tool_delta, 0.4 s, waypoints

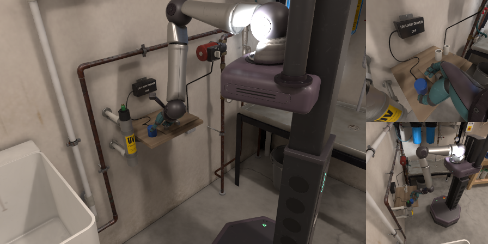R -163 609 1116, -62 76 19, 29 0 96, 58, tips 15 10 124, 24 83 125, 6 83 125, -10 40 66, -22 39 59. Base. Camera 663, -3 47 88, 100 6 0

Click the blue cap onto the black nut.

R500500525500500500499t500500500i500500500m500500500r500499500l500500500
